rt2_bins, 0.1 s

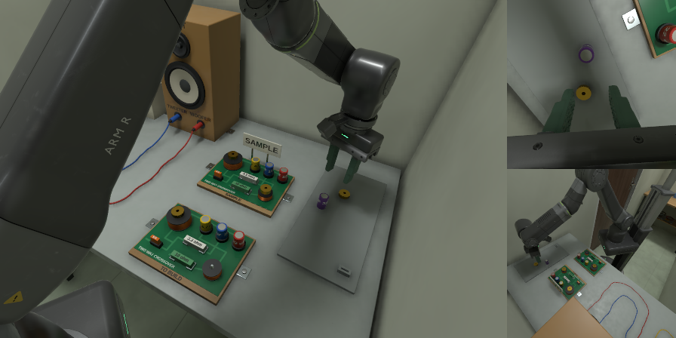R 663 128 897, 0 0 -100, -16 99 0, 40. Base. Camera 243 -175 1310, 40 64 -66, 87 -50 5

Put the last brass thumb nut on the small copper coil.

0 135 126 123 128 128 134 161 128 128 128
